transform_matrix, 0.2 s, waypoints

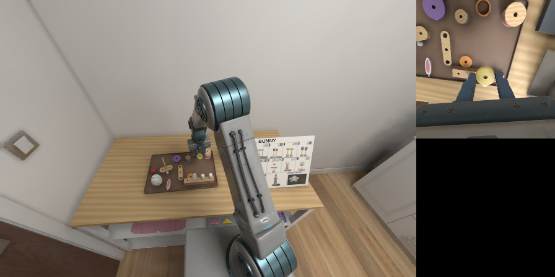R 526 157 926, -1 0 -100, 27 -96 0, 35. Base. Camera 5 145 1562, 71 -5 -70, -7 -100 0
matrix: 0.964 0.266 -0.013 0.526 0.266 -0.964 -0.002 0.157 -0.014 -0.001 -1.000 0.926; gripper: 0.035
base: 0.000 0.000 0.000

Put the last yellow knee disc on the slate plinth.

matrix: 0.859 0.512 -0.010 0.595 0.512 -0.859 -0.005 0.074 -0.011 -0.001 -1.000 0.943; gripper: 0.000
base: 0.000 0.000 -0.001
